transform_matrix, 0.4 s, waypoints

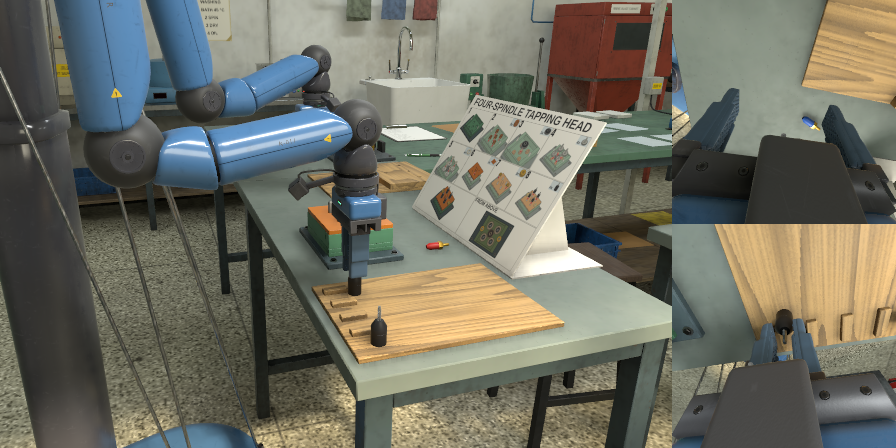R 393 -134 56, 0 0 -100, 17 -98 0, 20. L 392 434 114, 0 -1 -100, 98 20 0, 94. Base. Camera 251 -948 415, 13 94 -33, 99 -14 0
right matrix: 0.985 0.174 -0.001 0.393 0.174 -0.985 0.000 -0.134 -0.001 0.000 -1.000 0.056; gripper: 0.020
left matrix: -0.199 0.980 0.001 0.392 0.980 0.199 -0.005 0.434 -0.005 0.000 -1.000 0.114; gripper: 0.094
base: 0.000 0.000 0.000

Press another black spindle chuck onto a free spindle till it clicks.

right gripper: 0.000
left matrix: -0.197 0.980 0.000 0.393 0.980 0.197 -0.004 0.434 -0.004 -0.001 -1.000 0.114
